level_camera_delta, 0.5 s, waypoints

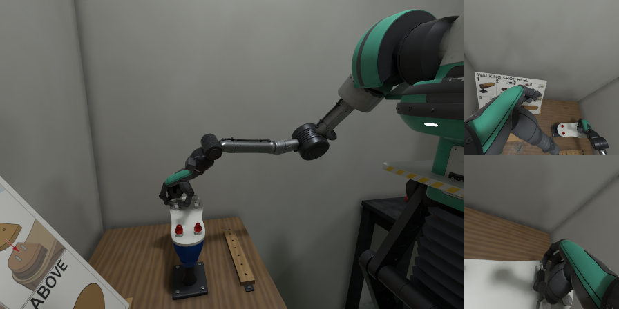R -160 326 626, 0 100 -1, -97 0 24, 4, tips 18 34 105, 18 63 107, 6 44 63, -10 41 57, -21 40 51. L -38 -151 229, -13 68 72, 85 -29 43, 96, tips 15 12 123, 21 -106 124, 4 -106 125, -13 -107 122, -28 -104 102. Base. Camera 494, 1 24 97, 100 -2 0

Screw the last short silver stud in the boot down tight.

R500500498500633499496t500506498i501494497m500501499r500502499l500501500 L500500500
